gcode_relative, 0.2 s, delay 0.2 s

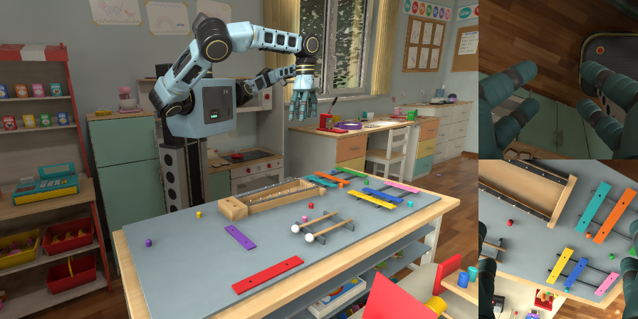R 475 18 286, 0 0 -100, 0 100 0, 112, tips 19 -66 131, 19 66 131, -19 66 131, -19 -66 131. L 342 379 242, 0 0 -100, 0 -100 0, 33, tips 19 25 131, 19 -25 131, -19 -25 131, -19 25 131. Base. Camera 799 -858 390, -55 79 -27, 83 56 -4

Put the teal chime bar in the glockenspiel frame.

T2 G91 G1 X0.0 Y0.0 Z0.0 A0.0 B0.0 C0.0 S33.8
M100 (base) 7.2 -5.1 1.4
